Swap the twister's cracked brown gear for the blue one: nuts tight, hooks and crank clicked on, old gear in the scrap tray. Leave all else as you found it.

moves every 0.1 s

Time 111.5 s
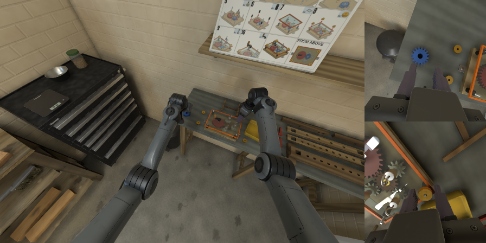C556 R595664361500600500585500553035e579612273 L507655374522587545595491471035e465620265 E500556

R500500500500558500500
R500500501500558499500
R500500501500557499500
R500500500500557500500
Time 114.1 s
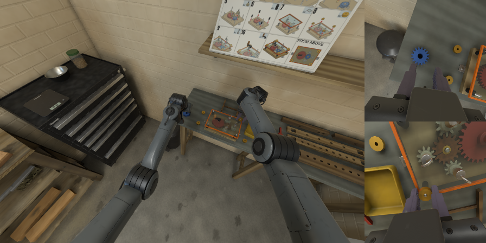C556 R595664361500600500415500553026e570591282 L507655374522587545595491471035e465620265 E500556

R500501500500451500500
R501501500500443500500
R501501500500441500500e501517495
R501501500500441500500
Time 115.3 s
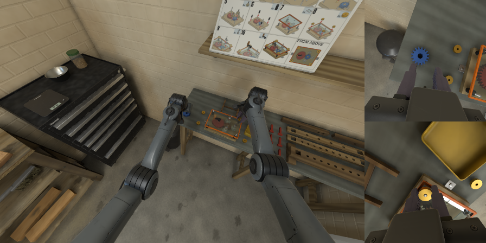C556 R595664361500600500542500409026e575612273 L507656374522587545595491471035e465620265 E500556

R501501500500441500500
R501501500500441500500
R501501501501441500500
R501501501500441500500
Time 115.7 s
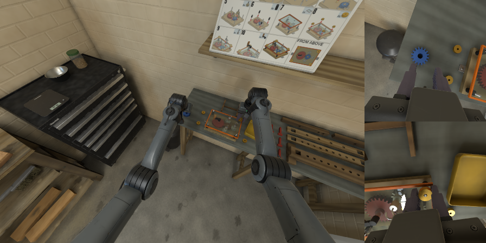C556 R595664361500600500597500476026e577613272 L507655374522587545595491471035e465620265 E500556

R501501501500441500500
R501501501501442500500
R501501501501442500500
R501501501500441500500
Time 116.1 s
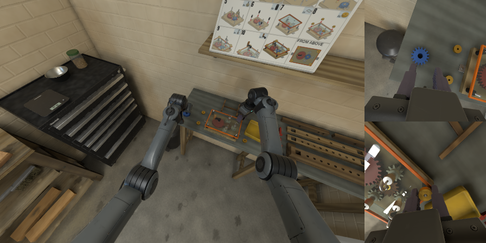C556 R595664361500600500580500560026e580610274 L507656374522587545595491471035e465620265 E500556

R501501501500441500500
R500501501500441500500
R500501500500441500500
R500501500500442500500
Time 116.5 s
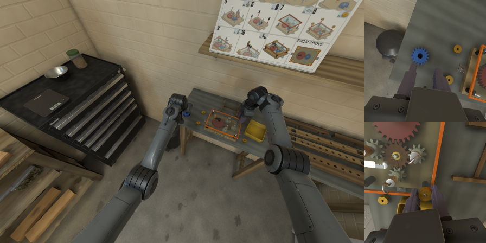C556 R595664361500600500504500600026e584601276 L507656374522587545595491471035e465620265 E500556

R500501500500442500500
R500501500500441500500
R500501500500441500500
R500501500500442500500e501493502
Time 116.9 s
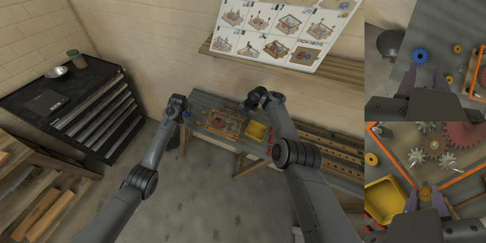C556 R595664361500600500425500566026e586593279 L507655374522587545595491471035e465620265 E500556

R500501500500446500510e501502499
R501501500500462500509
R501501500500480500500
R501501500500492500500
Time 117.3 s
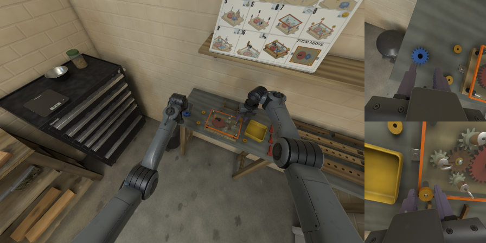C556 R595664361500600500401500514036e586592279 L507655374522587545595491471035e465620265 E500556

hold
hold
hold
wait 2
R499500500500524500500
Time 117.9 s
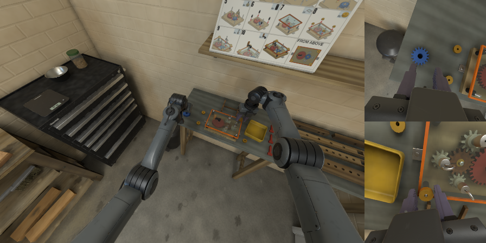C556 R595664361500600500401500512035e586592279 L507655374522587545595491471035e465620265 E500556

R499500500500549500500e498513497
R500500500500557500500
R500500499500558500500
R500500500500558500500e494521494
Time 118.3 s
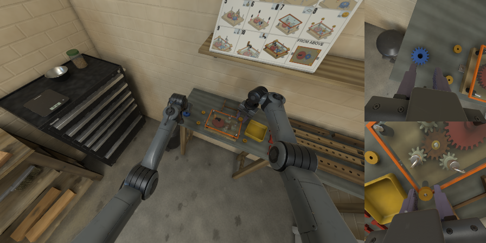C556 R595664361500600500440500580035e585598277 L507655374522587545595491471035e465620265 E500556

R500501500500558500500
R500501499500558500500
R500500500500558500500
R500500500500558500500
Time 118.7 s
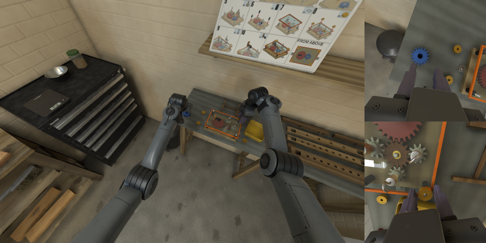C556 R595664361500600500524500597035e582608274 L507655374522587545595491471035e465620265 E500556

R499500500500557500500
R499501500500557500500
R500500500500557500500
R500500500500557500500
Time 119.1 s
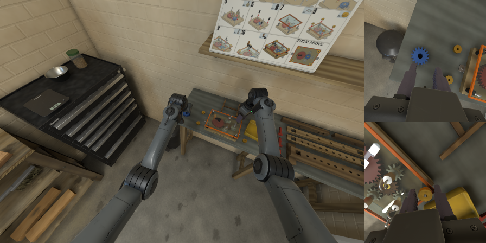C556 R595664361500600500590500543035e578613272 L507655374522587545595491471035e465620265 E500556

R500500500500558500500
R500500500500558499500
R500500501500557499500
R500500501500557500500
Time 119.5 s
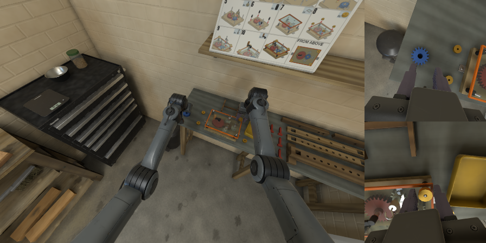C556 R595664361500600500591500458035e576614272 L507655374522587545595491471035e465620265 E500556

R500500500500558500500
R500500500500558500500
R500499500500557500500
R501500500500557500500
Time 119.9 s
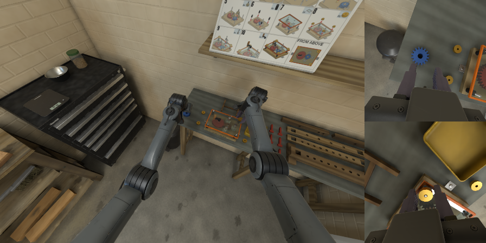C556 R595664361500600500525500403035e573609275 L507655374522587545595491471035e465620265 E500556

R501500500500558500500
R500500500500558500500
R499499500500557500500
R500500500500557500500
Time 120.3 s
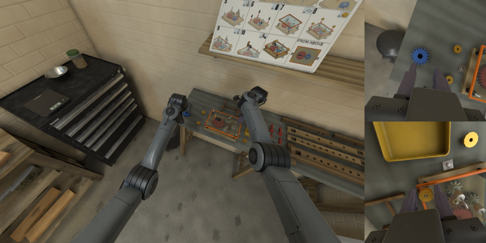C556 R595664361500600500440500420035e570600280 L507655374522587545595491471035e465620265 E500556

R500500500500557500500
R500500500500557500500
R500500500500558500500e499493502
R500500500500558500500e501497501
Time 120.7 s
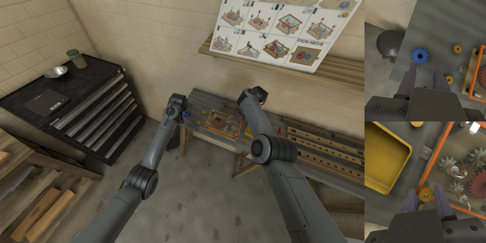C556 R595664361500600501400500495035e570593282 L507655374522587545595491471035e465620265 E500556

R500500500500555500480
R500499501500538500500e500496501
R500500500500520500500e500503499
R500501499499508500500
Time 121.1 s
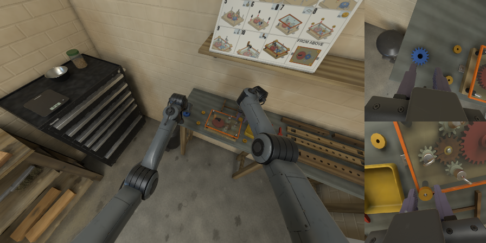C556 R595664361500600500414500551028e570592282 L507655374522587545595491471035e465620265 E500556

hold
R500500500500500500500
hold
hold
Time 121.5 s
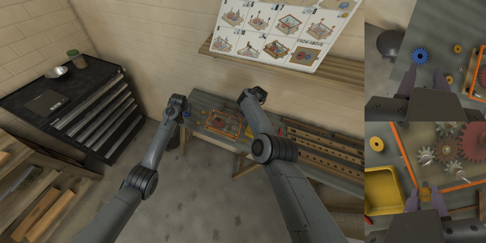C556 R595664361500600500415500553024e570592282 L507656374522587545595491471035e465620265 E500556

hold
R501500500500475500500e500509498
R501500500500451500500
R501500500500443500500
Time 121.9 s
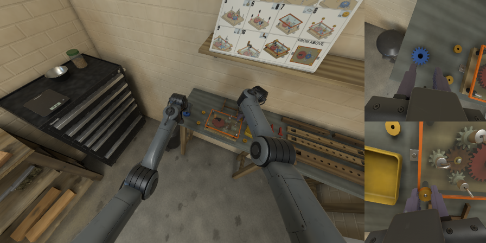C556 R595664361500600500400500508024e570595281 L507655374522587545595491471035e465620265 E500556

R501500500500442500500
R501500500500442500500e504524491
R501500500500441500500
R501500500500441500500
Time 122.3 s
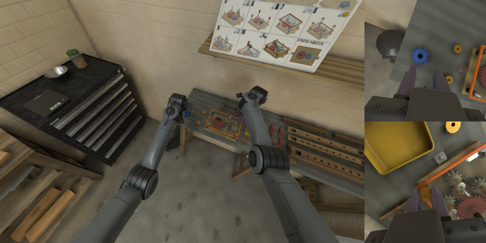C556 R595664361500600500431500428024e572604278 L507655374522587545595491471035e465620265 E500556

R501500500500442500500
R501500500500442500500
R501500500500442500500
R501500500500442500500
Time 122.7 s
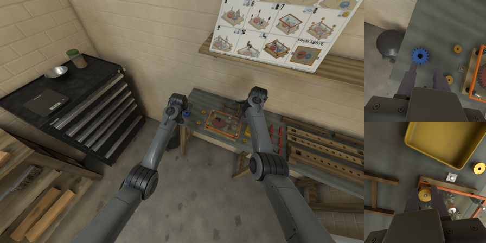C556 R595664361500600500512500401024e574611274 L507655374522587545595491471035e465620265 E500556

R501500500500442500500
R501500500500442500500
R501500500500442500500
R501500500500442500500
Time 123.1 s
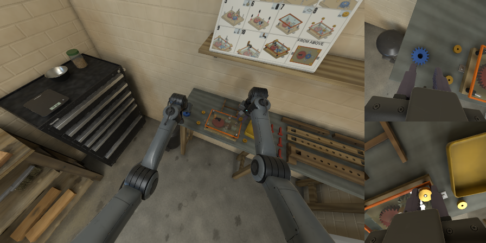C556 R595664361500600500584500446024e576614272 L507655374522587545595491471035e465620265 E500556

R501500500500442500500
R501500500500442500500
R501500501500441499500
R501500501500441499500
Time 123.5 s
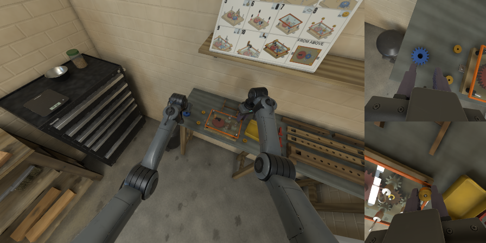C556 R595664361500600500595500531024e579612273 L507655374522587545595491471035e465620265 E500556

R501500501500442500500
R501500501500442500500e512480506
R501500500500442500500
R500499500500442500500
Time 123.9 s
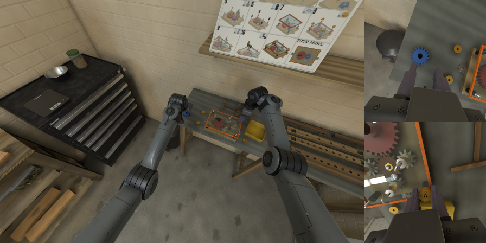C556 R595664361500600500536500593024e583604275 L507655374522587545595491471035e465620265 E500556

R500499500500442500500
R500498500500442500500
R500498500500442500500
R500497501500442500500
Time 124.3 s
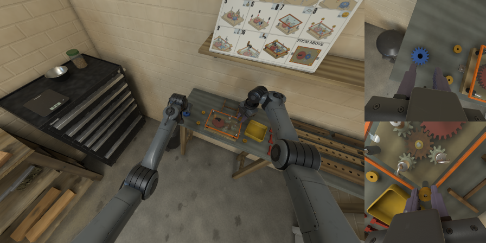C556 R595663361500600500451500587024e586595278 L507655374522587545595491471035e465620265 E500556

R500498500500442500500
R500498500500442500500e501499500
R500499500500445500500
R500500500500462500500
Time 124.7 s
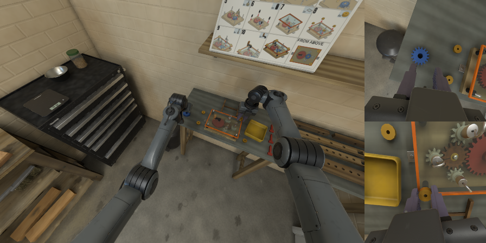C556 R595663361501600500403500523024e586592279 L507655374522587545595491471035e465620265 E500556

R501499501500480500500
R500499500500492500500
R500500500
hold
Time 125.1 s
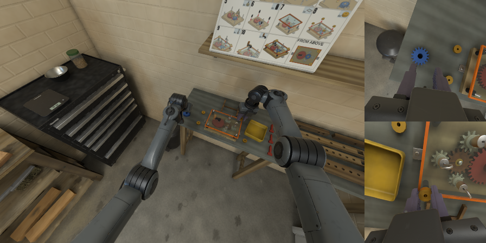C556 R595662361500600500401500512024e586591279 L507655374522587545595491471035e465620265 E500556

hold
Re500504499
Re499514496
Re497522494
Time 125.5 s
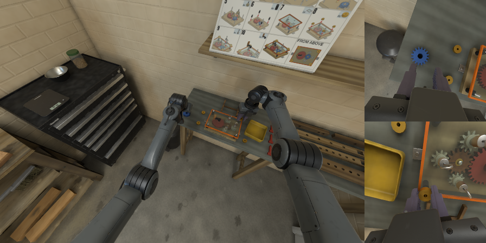C556 R595663361500600500401500512024e586594278 L507655374522587545595491471035e465620265 E500556

Re495525493
Re493524493
Re491522494
Re491520494
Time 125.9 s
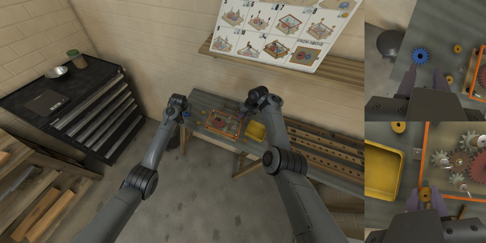C556 R595663361500600500401500512024e583604276 L507655374522587545595491471035e465620265 E500556

Re491518494
R501498499500502500500e492516494
R503491492500513500500e493517493
R507485482500525500500
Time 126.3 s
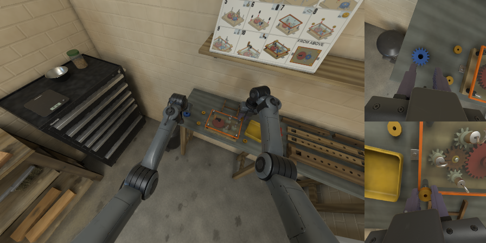C556 R596660359500600501403500525024e580612273 L507655374522586545595491471035e465620264 E500556

R515490464500527499500
R518497454504525499500
R521501450508524498500
R523502451510524497500
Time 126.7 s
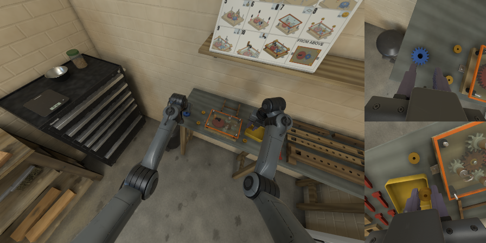C556 R604658339504599510420497560024e573631259 L507655374522587545595491471035e465620265 E500556

R521508453508525498500
R517517458503526501500
R510531473496524504500
R503540488490521507500
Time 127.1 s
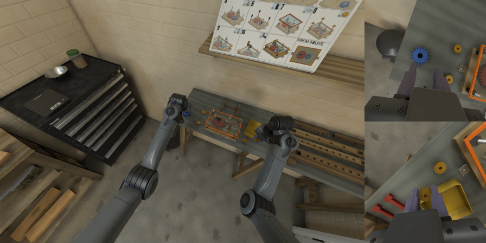C556 R610668324504600508447495585024e571643245 L507655374522587545595491471035e465620265 E500556

R500535496491516506500
R500524499495510503500
R500513499497505501500
hold
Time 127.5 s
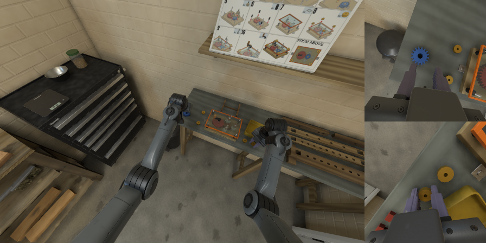C556 R610677324500600500459500591024e574642245 L507655374522587545595491471035e465620265 E500556

hold
hold
hold
Le495500502
Le489499505
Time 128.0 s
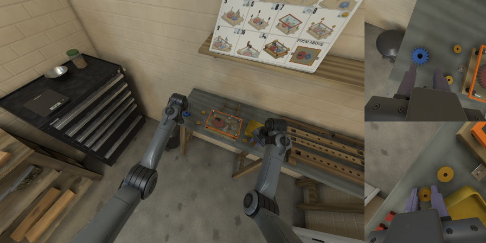C556 R610677324500600500459500591024e574642245 L507655374522587545595491471035e464620265 E500556

Le487497507
Le488495508
Le488493508
Le488492509
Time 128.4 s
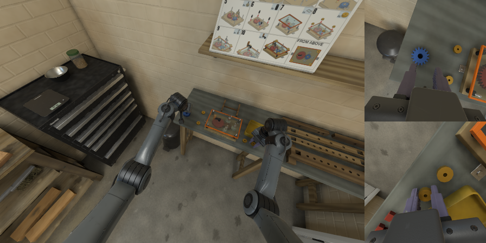C556 R610677324500600500459500591024e574642245 L507656374521587545595492471035e458618268 E500556

R500500500500500500511 L500500500500500500482e489490510
L505500494501496496500e491503500
L514500484502489490500
R500492499502500499500 L522502474503483485500
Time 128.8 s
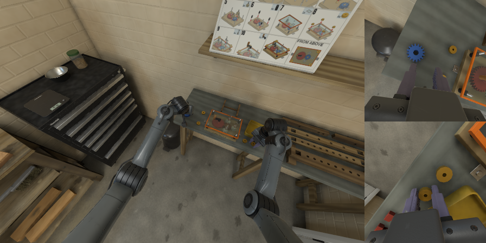C556 R610677324500600500459500591034e574642245 L511656369524583550597483482033e455621267 E500556

R501478500506500497500 L529501468505479481500
R501464503510500495500 L533500465505478478500
R500455505513500494500 L534500464505479475500
R494453509514501494500 L532501467505481472500
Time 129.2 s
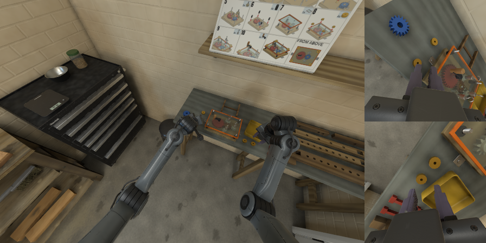C556 R610660325508598517459488590035e571644244 L526656354533569564586450510017e454637251 E500556

R485458514512502495500 L530504470504485470500
R485471513508502496500 L521503479503491477500e494517476
R493487506 L510501491502496490500e484504499
Le481496513
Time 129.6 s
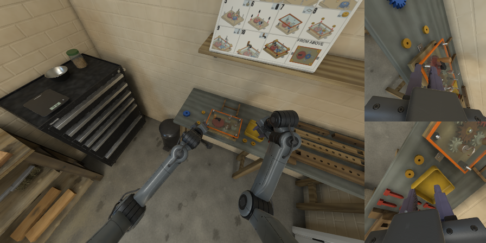C556 R605650329513596526460481590035e569643244 L533656346541557571568429517017e450644242 E500556

Le481492516
R493497505501500500527 L504503497501500493500e484498506
R477490516502502500500 L513506488503498479500e492511483
R465486524502504501500 L520509480504497469500e499519466
